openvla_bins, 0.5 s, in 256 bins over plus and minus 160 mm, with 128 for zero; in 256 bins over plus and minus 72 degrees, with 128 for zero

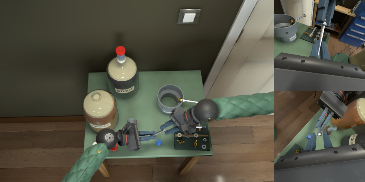R 121 164 1153, -69 43 58, -65 -73 -22, 22. L 69 195 1193, 92 -1 39, 19 88 -44, 8. Base. Camera 1297, 0 -44 -90

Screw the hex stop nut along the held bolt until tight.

128 129 128 200 82 68 52 128 128 128 128 128 128 0 128 128 128
